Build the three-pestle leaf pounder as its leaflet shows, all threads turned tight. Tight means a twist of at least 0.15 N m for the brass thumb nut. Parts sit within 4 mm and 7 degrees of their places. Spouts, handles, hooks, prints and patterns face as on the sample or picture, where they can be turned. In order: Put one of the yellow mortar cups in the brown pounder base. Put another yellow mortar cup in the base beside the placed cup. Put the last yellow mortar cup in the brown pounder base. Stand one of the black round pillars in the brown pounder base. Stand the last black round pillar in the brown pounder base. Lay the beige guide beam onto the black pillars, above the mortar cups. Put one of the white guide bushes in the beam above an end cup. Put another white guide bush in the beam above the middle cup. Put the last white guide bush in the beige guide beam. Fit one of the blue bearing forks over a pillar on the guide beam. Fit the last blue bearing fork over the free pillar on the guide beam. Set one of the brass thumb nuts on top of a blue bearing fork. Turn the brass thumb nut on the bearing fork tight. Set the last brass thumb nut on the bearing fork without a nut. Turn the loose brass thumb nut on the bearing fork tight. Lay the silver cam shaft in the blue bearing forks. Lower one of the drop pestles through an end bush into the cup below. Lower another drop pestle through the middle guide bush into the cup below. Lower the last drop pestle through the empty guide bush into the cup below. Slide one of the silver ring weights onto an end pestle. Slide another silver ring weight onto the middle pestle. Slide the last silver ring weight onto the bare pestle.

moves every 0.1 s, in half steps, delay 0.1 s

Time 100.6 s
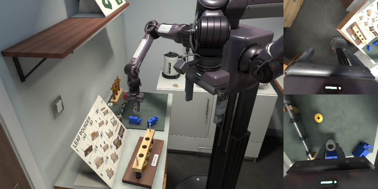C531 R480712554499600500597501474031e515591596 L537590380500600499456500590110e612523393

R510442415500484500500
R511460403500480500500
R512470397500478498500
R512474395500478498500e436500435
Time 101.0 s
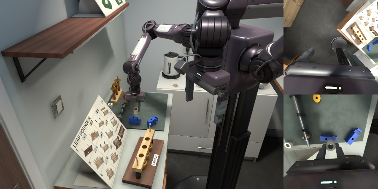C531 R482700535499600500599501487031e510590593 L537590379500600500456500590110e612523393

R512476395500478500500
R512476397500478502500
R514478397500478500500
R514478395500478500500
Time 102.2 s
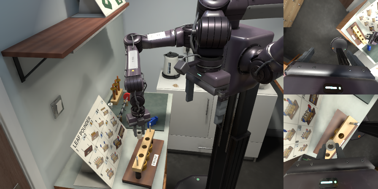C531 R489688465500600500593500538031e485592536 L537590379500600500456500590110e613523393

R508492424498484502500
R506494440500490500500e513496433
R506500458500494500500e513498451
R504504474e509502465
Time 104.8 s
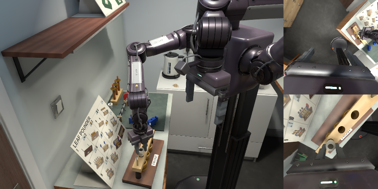C531 R490697446499600500588501548031e490596513 L537590379500600500456500590110e613523394

R502512502
R501510504
R501510504
hold
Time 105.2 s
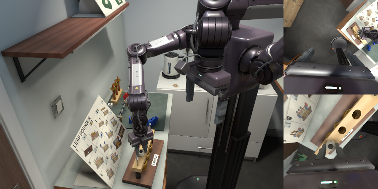C531 R490699446499600500587501548031e490598513 L537590379500600500456500590110e613523394

hold
R502502502
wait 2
R502508502
R502514502
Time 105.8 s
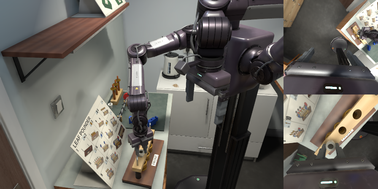C531 R490700446499600500587501548031e490598512 L537590379500600500456500590110e612523394

R502518502
R501522504
R501522504
R502520502
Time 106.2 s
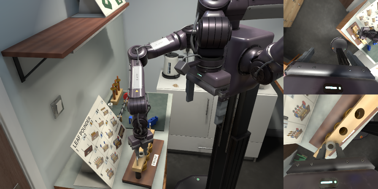C531 R490703446499600500588501548031e491600512 L537590379500600500456500590110e612523394

R502524502
R501528504
hold
hold
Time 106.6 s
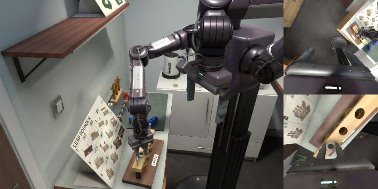C531 R490703446499600500588501548031e491600511 L538590380500600500456500590110e612523394

R501518504
R501510504
R501504504
R502500502
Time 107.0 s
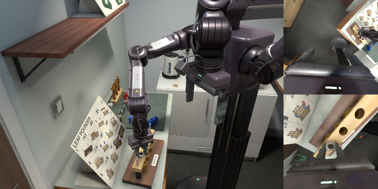C531 R490703446499600500588501548031e491600512 L537590379500600500456500590110e612523394

hold
hold
hold
hold
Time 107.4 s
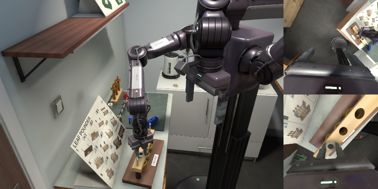C531 R490703445499600500587501548031e491600512 L537590379500600500456500590110e612523394

R501500504500500500514
hold
hold
hold
hold
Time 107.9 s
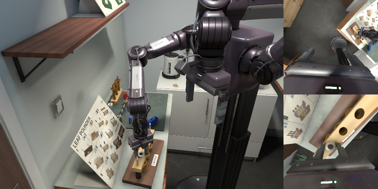C531 R490703446499600500587501549045e491600512 L537590379500600500456500590110e613523394

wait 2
R502486502
R502474502
R502458502
R501448504e494466503
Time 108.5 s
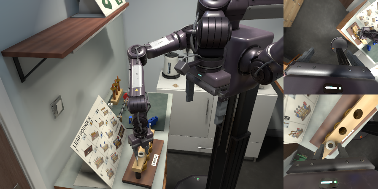C531 R490700446499600500587501548045e490599512 L537590379500600500456500590110e613523394

R501452504e496470501
R501464504
R502476502
R500484502
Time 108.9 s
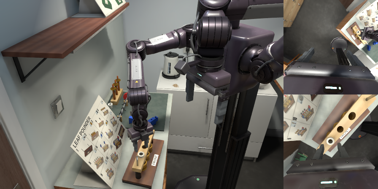C531 R491691446499600500587501548045e489593514 L537590379500600500456500590110e613523393

hold
hold
hold
hold
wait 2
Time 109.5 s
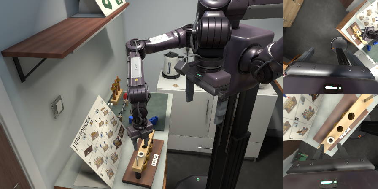C531 R490689446499600500587501548045e489592514 L537590379500600500456500590110e613523393

hold
B498498505
B492493519
R503498505 B485485537
B480479550
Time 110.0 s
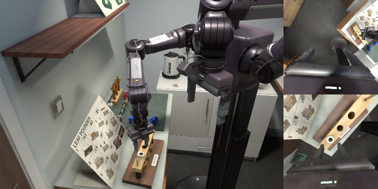C531 R492689444500600500586500550045e489592513 L540590378500600500454500589110e616523395

B478477554
B480480549
B485485536
B493493518
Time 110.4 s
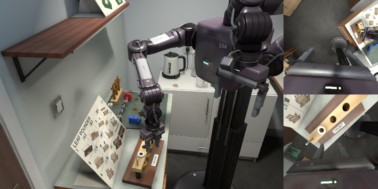C531 R506688442499600500577501563045e491592509 L564589385500600499441500580110e635523411

hold
hold
hold
hold
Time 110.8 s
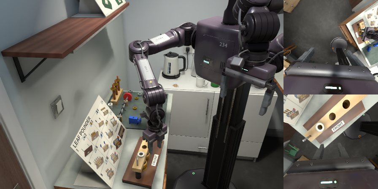C531 R506689440499600500575500566045e492592507 L566590384500600500438500579110e637523414

hold
hold
hold
hold
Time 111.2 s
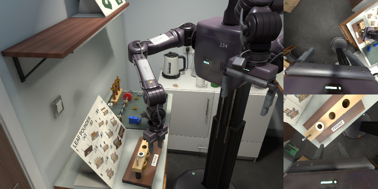C531 R508689441499600500575501566045e491592507 L568589385500600499438500579110e638523414

hold
R495498509500498500530
R490494527500494500500
R481488550500488500500
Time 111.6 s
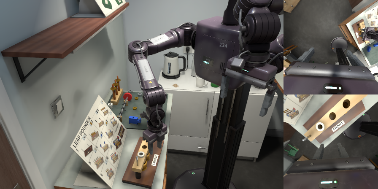C531 R507689441499600500575500566045e491592508 L567590384500600500438500579110e638523414

R473486567500480500500
R466486572498470500500 L501496508
R464488572500464500500
R464488572500464500500
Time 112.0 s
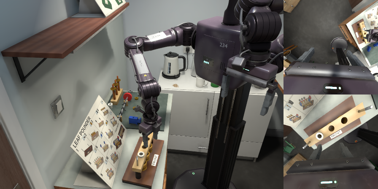C531 R501686453499600499564501577068e485589520 L567590385500600500438500579110e638523414

R466488570500464500500e483476562
R466488570500462500500
R464488572500462500500
R464490572500462500500
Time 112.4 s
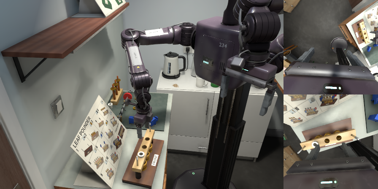C531 R493684468499600499540501592075e482584535 L567590385500600500438500579110e638523414

R462490570502464500500
R462490570502464500500
R462490570500462500500e506484561
R460492569500462500500e510484562
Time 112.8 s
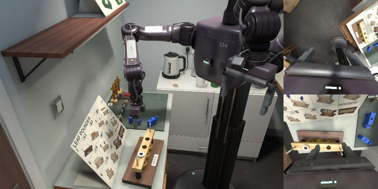C531 R484682484499600499512501599075e482581551 L567590385500600500438500579110e638523414

R461492567500462500500e512490558
R461492567500462500500e513494550
R459492565500464500500
R459494567502464500500
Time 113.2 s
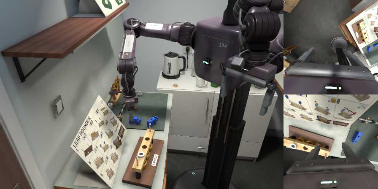C531 R475680498500600499483501599075e485578565 L567589385500600500438500579110e638523414

R457494565502462500500
R455494563500462500500
R455494564500462500500
R455494563500462500500
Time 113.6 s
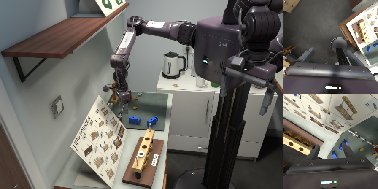C531 R465679513500600499456501590075e489578576 L567590385500600500438500578110e638522414

R453496560500462500500
R450498558500462502500
R448500557502462502500
R446506553502462500500
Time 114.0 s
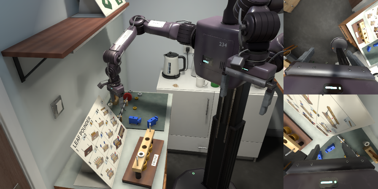C531 R454679526500600499433501574075e492579583 L567589385500600500438500579110e638522414

R443514549500462500500e493514491
R439528544500462502500e489518480
R438544542500464502500e481518465
R435558532500466502500e473528448
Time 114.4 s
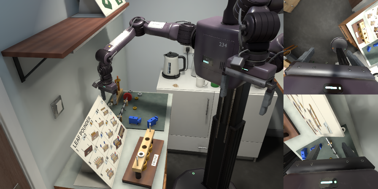C531 R441683537501600500414501551075e491581582 L567590385500600500438500579110e638523414

R438572522500470500500
R452580512500478500500
R461582503500486502500
R472574498502492502500
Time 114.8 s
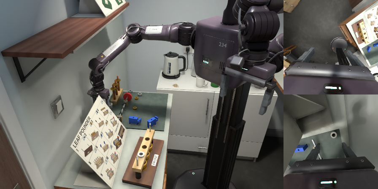C531 R427698543501600500405501532075e485589568 L566589385500600499438500579110e638523414

R482560498502496502500
R490542499500498502500
R496530499
R500518498
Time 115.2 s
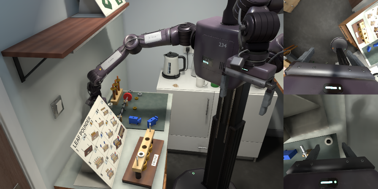C531 R422712543501600500404501527075e484600556 L567590385500600500438500579110e638523414

R502510498
R502504500
hold
hold
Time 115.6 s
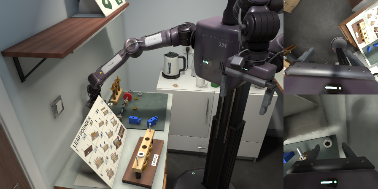C531 R421716543500600500404500528075e484603553 L567589385500600500438500579110e638523414

hold
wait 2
R506494499
hold
R506496499
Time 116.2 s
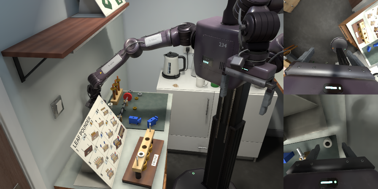C531 R421716542500600500404500527075e484603553 L567590385500600500438500579110e638523414

hold
hold
R506506501
R506516501
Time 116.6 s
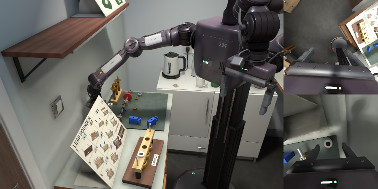C531 R421716542500600500404500527075e484603553 L567590385500600500438500579110e638523414

R506522501500498502500
R506524501
R504518501
R504510499
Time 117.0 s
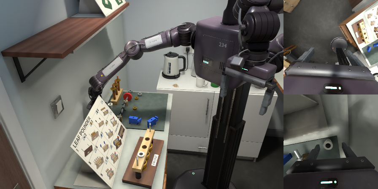C531 R422721542500600500404500527075e485607551 L567590385500600500438500579110e638523414

R506504501
hold
R504496501
hold
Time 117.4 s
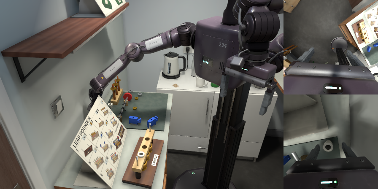C531 R422723542500600500404500527075e486609550 L567590385500600500438500579110e638523414

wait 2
R504496501500500500460
R504496501500500500460
R506498501500500500460
R506498499
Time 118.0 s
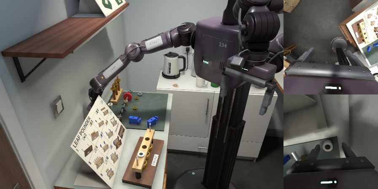C531 R421722542500600500404500527067e486609550 L567590385500600500438500579110e638523414

R504496499500500500460
R504496501500500500473
hold
hold
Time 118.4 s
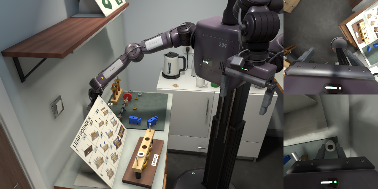C531 R422723542500600500404500527035e486609549 L567590385500600500438500579110e638523414

hold
hold
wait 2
R504486499
R506472499
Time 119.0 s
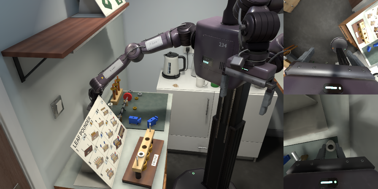C531 R422722542500600500404500527032e486609550 L567590385500600500438500579110e638523414

R510450501
R516430500500502500500
R522410499
R529398498500504500500
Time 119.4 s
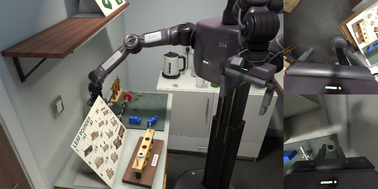C531 R423710542499600500404499528032e484599558 L567590385500600500438500579110e638523414

R537396495500506500500
R547404492500508498500
R568428487500514498500
R589454482500522498500
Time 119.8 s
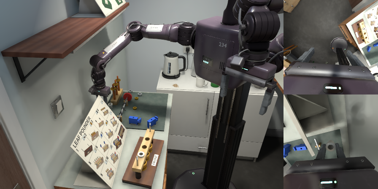C531 R432689541499600500405499533031e488585575 L567589385500600500438500579110e638523414

R600474475500526498500
R603486468500528498500
R602492459500528500500
R597494453500528500500
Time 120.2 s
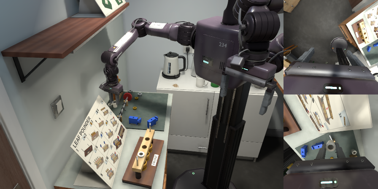C531 R453684535499600500414499551031e495584587 L567589386500600500438500579110e638523414

R594494444500528498500
R589496437500528498500e481496477
R582498428500528500500e471496460
R575498421498530500500e465498445
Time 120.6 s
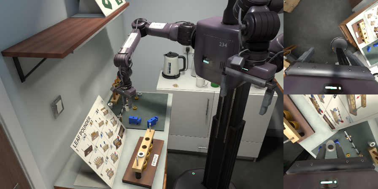C531 R473683522500600500427499568031e495584587 L567589385500600500438500578110e637522414

R568498416498530500500e461498430
R559498411500528500500
R551502406500528500500
R543504403500528500500
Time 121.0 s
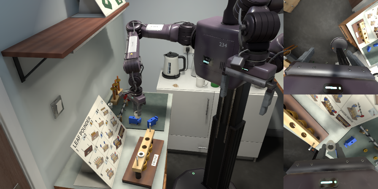C531 R487684503500600500443499582031e487584572 L567590385500600500438500579110e638522414

R534504400500528500500
R526504399498528500500e485506389
R519504404498528500500e494508398
R514504409498524500500
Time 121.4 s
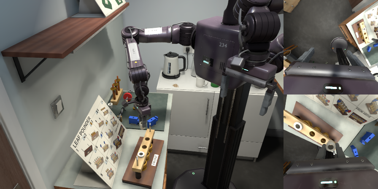C531 R493685480500600500462500592031e481586549 L567590385500600500438500579110e638523414

R510506425500518500500
R504506440500514500500
R501506460
R502508474498504502500
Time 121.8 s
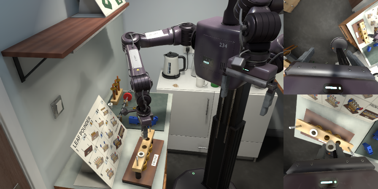C531 R495687464500600501474499597031e482589532 L567590385500600500438500579110e638523414

R500510486
R499508494
hold
R502500502
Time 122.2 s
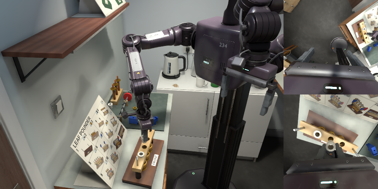C531 R495689461500600500475500597031e483590528 L567590385500600500438500579110e638523414

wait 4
R499500504
R497500504
R497500504
hold
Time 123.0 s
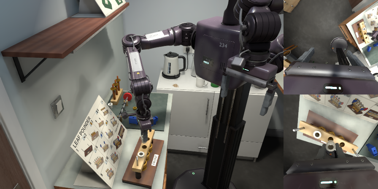C531 R494689461500600500475500597031e483590528 L567590385500600500438500579110e638523414

hold
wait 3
R502508502
R502518502
R502528502
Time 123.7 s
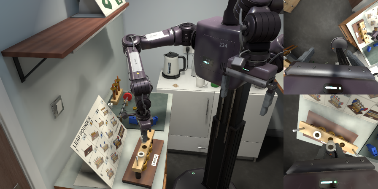C531 R494690461500600500475500597031e483591528 L567590385500600500438500579110e638523414

R502534500
R504530501
R502518502500500500500
R501514504
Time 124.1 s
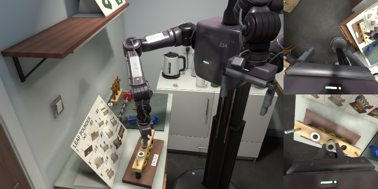C531 R494696461500600500475500597031e484594526 L567590385500600500438500579110e638523414

R502512502
R500510502
R502510502
R502508502
